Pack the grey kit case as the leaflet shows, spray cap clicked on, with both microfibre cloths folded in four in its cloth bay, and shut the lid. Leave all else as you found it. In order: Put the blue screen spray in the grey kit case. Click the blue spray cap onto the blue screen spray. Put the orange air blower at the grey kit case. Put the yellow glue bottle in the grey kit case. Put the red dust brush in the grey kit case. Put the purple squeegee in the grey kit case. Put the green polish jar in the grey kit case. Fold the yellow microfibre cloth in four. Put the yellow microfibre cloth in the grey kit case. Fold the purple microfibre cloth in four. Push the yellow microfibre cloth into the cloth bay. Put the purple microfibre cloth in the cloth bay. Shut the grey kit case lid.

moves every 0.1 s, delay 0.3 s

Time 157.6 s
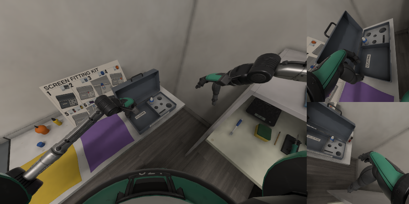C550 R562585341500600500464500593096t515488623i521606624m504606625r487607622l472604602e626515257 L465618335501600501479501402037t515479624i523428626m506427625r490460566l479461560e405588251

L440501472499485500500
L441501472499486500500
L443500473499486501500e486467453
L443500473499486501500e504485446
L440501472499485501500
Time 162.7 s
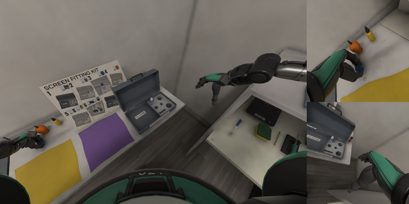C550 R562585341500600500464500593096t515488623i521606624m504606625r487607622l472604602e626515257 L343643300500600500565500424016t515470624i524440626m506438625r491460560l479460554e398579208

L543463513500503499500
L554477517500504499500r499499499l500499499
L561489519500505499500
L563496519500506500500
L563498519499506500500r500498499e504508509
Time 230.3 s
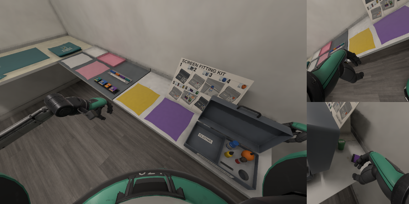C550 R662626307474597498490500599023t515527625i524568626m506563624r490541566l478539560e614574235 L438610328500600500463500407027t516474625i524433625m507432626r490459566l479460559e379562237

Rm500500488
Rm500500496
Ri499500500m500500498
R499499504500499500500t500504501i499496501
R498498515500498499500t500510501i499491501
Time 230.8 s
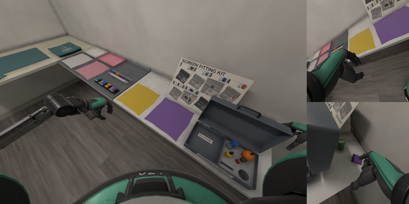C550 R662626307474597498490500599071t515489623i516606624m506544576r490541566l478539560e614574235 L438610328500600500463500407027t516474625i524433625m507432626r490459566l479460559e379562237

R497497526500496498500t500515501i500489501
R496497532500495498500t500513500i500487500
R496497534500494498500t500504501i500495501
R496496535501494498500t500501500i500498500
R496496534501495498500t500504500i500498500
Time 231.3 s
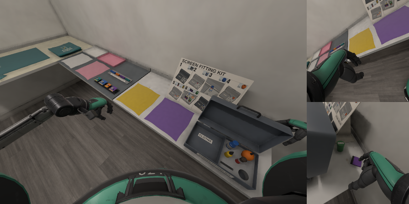C550 R661625312475597497487500599056t515498624i515596625m506544574r490541566l478539560e614573239 L438610328500600500463500407027t516474625i524433625m507432626r490459566l479460559e379562237

R496497531501495498500t500512499i500489500m500500498r500500499l501500499
R497497524500496498500t500499500i500499500m500500499r500500501l501500500
R498498513t500498500i500501500m500500501r500500501
Rt500496500m500500501
hold
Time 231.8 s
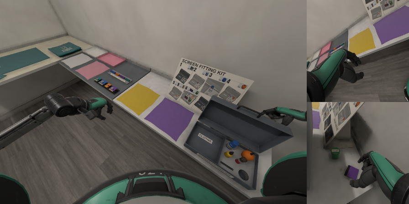C550 R659624329479598495477500597041t515509625i515586626m506544574r490541566l479539559e616568254 L438610328500600500463500407027t516474625i524433625m507432626r490459566l479460559e379562237

hold
hold
hold
R500502500 L500502500
R500508500e498511501 L500508500e499506501
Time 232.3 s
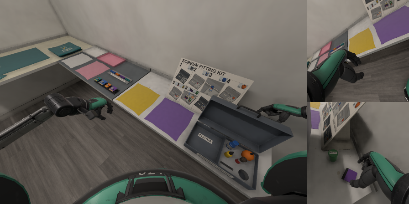C550 R658624332480598494475500597044t515506625i515587626m506544574r490540566l479539560e616567258 L438610328500600500463500407027t516474625i524433625m507432626r490459566l479460559e379562237

R500517500e497522502 L500517500e498513502
R500525500e496531503 L500525500e497519503
R500525501e497531503 L500525500e497519503
R500522500e497530502 L500522500e496518503
R500515500e497525501 L500515500e496513503
Re498514502 Le497505502
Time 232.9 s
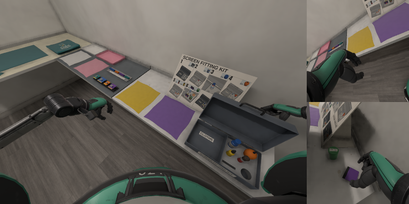C551 R659624331480598495476500597044t515506625i515587626m506544574r490540566l479539560e615568257 L438610327500600500462500407027t516474625i524433625m507432626r490459566l479460559e379560236

hold
hold
hold
hold
hold
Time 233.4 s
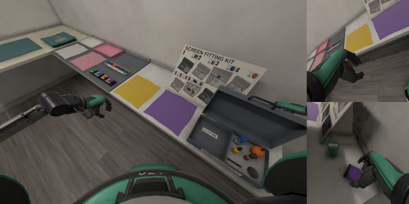C552 R659622328480598495476500597044t515506625i515587626m506544574r490540566l479539560e614570255 L438608324500600500462500407027t516474625i524433625m507432626r490459566l479460559e377557234

R500510500501500500500
R500518499
R499516499501500500500
hold
R500501500
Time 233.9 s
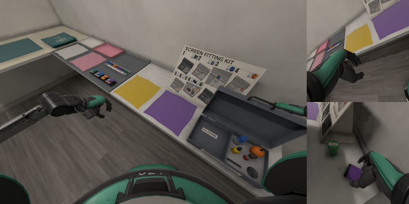C552 R659625328480598495476500597044t515506625i515587626m506544574r490540566l479539560e614570256 L438609324500600500462500407027t516474625i524433625m507432626r490459566l479460559e378557234

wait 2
R500501499
R501504499
R500506499500501500500
R500506500
R500506500
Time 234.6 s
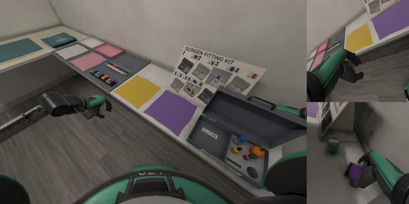C552 R659628328480598496475499597044t515506625i515587626m506544574r490540566l479539560e613570257 L438609324500600500462500407027t516474625i524433625m507432626r490459566l479460559e378557234

R500505500
R500500500
hold
hold
hold
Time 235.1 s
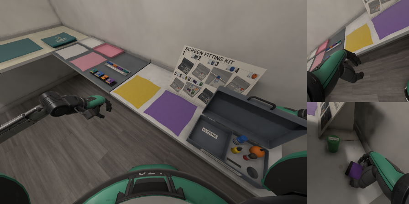C552 R659630328480598496476499597044t515506624i515587626m506544574r490540566l479539560e613570257 L438609324500600500462500407027t516474625i524433625m507432626r490459566l479460559e378557234

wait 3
R500501500
R500502500t500502500i500499500
Rt500505500i500496500
hold
R500502500i500496500
Ri500495500
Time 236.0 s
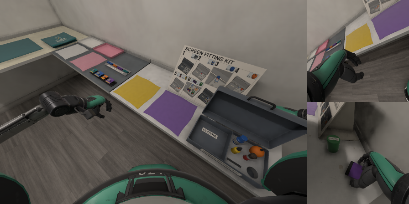C552 R659630328480598496476499597044t515506624i515587626m506544574r490540566l479539560e613570257 L438609324500600500462500407027t516474625i524433625m507432626r490459566l479460559e378557235

Rt500505500
Rt499500500i500495500
Ri500495500
R500503500i500494500
Ri500494500
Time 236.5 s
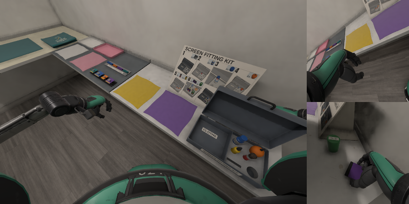C552 R659630328480598496476500597039t515507624i515580626m506544574r490540566l479539560e613570258 L438609324500600500462500407027t516474625i524433625m507432626r490459566l479460559e378557235

Rt500501500i500494500
R500504499t500504500i500496499r500500499
Rt500509500i501492498m500500498r500500497l500501498
Rt500511500i501491498m500500497l500500497
Rm500500497r500500497l501500497
Rm500500497r500500497l501500497
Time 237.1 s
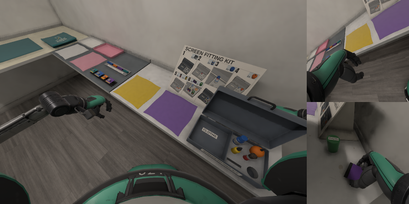C552 R659630328480598496476499597037t516506624i515574626m506544574r490540566l479539559e613570258 L438609324500600500462500407027t516474625i524433625m507432626r490459566l479460559e378557235

Rm500500497r500500497
Rm500500497r500500497l500500498
Rm500500497r500500497l500500498
hold
R499502500m500500497r500501497l500501498 L501498500
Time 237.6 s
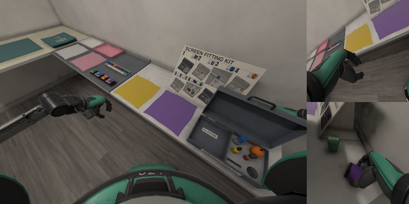C552 R659630328480598496476500597036t516507624i515574625m506544569r490540561l479539555e613570258 L438609324500600500462500407027t516474625i524433625m507432626r490459566l479460559e378557235

R499495500e498493501 L501491500e500492500
R500485500e498483502 L500482500e501483499
R501475500t500511500m500501498r499501499l500501499e498475502 L500474500e501477499
R500474499501500500500e499475501 L500475499e501478499
R499477499e499476502 L500477500e502479499
R499484500i501491499r500502499l500501500e499476504 L500485500e502482498
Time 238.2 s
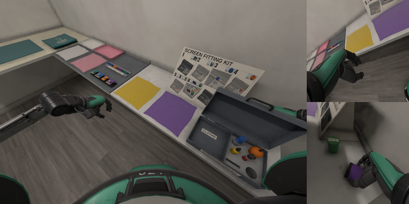C551 R659631329480598496476499597036t515507624i515574625m506544565r490541557l479540552e613571258 L438608325500600500462500407027t516474625i524433625m507432626r490459566l479460559e377557235

Re499486505
R500500500499500500500 L500500500
hold
hold
hold
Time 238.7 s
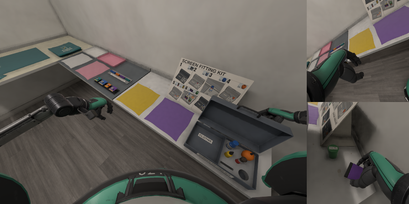C550 R659633332480598497476498597036t515508625i515574625m506545563r490543556l478542551e612570263 L438610328500600500462500407027t516474625i524433625m507432626r490459566l479460559e378559238

hold
R506493491
R513488482
R519482475
R521480471500501500500
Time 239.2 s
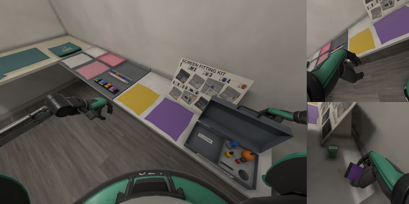C550 R659633332480598496476499597036t515508625i515574625m506545563r490543556l478542551e612570263 L438610328500600500462500407027t516474625i524433625m507432626r490459566l479460559e378559238

R521479468500503500500t501509500
R520479467500505500500
R518478466500508500500
R517478466500510500500
R516479465499511500500
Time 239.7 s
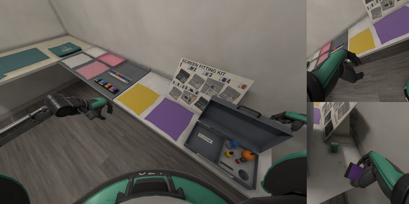C550 R668624319480598497478499598036t515508625i515574625m506545563r490543556l478542551e616568256 L438610328500600500462500407027t516474625i524433625m507432626r490459566l479460559e378559238

R515480466499511501500
R513482471499510501500
R510486478500507500500
R505492488500504500500
R502497495
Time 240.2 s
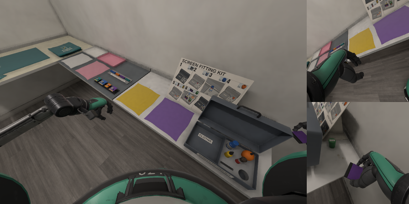C550 R677614302480598500495499600037t515508625i515574625m506545563r490543556l478542551e616570243 L438610328500600500462500407027t516474625i524433625m507432626r490459566l479460559e378559238

hold
hold
hold
B501502499
B503506495
